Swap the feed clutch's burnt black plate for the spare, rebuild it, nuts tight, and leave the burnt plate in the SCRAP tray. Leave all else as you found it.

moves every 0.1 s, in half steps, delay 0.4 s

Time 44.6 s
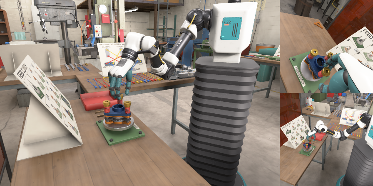C519 R484561421500600500444500417044t514520624i524577626m505581626r490540566l479539559e534552501

R445498532
R451496543
R476496563
R510496570t490510499
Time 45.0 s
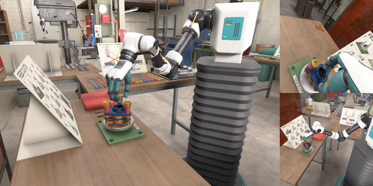C519 R480562413501600501445501416039t516520624i524573625m507573625r490540566l479539559e536549490

R547498533t498503500
R568494485t500501500
R579494455t502499500
R579496445
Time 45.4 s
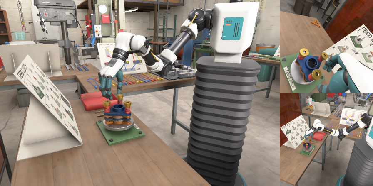C519 R473562423500600501445501417040t515519624i524573625m507573625r490540566l479539559e528547500

R533498442i501491499
R476496446i500498499
R440496477
R439498513i500501500
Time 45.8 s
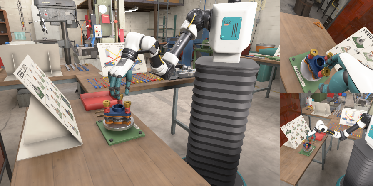C519 R484561421500600500444500417044t514520624i524577626m506581626r490540566l479539559e534552501

R444496534
R451496543t494502500
R474496563t487506500
R510496568t489510499
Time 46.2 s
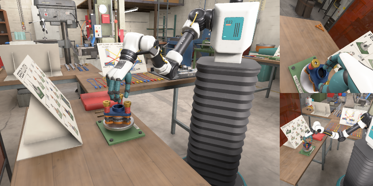C519 R480562413500600501445501416039t516519624i524573625m507573625r490540566l479539559e536549490

R549496534t498503499
R570494486t501500500
R577496455
R577498444i501494500
